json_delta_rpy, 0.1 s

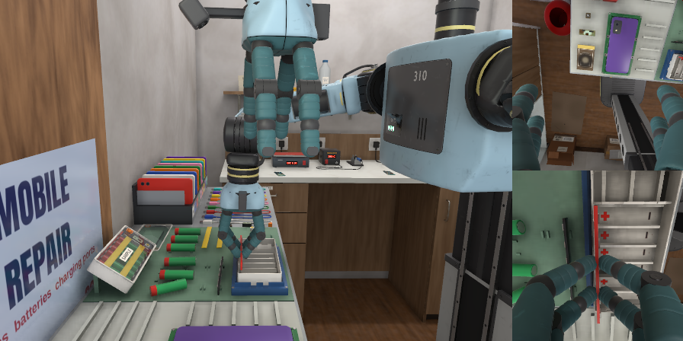R 411 -57 60, 2 0 -100, -100 9 -2, 0, tips 19 -7 131, 19 8 131, -19 7 131, -19 -7 131. L 403 251 314, 0 0 -100, 0 -100 0, 112, tips 19 66 131, 19 -66 131, -19 -66 131, -19 66 131. Base. Camera 467 617 351, -12 -97 -20, -99 12 1

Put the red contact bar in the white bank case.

{"right": {"position": {"x": -0.2, "y": 0.0, "z": -0.8}, "rotation": {"roll": 0.1, "pitch": -0.5, "yaw": 0.0}}}
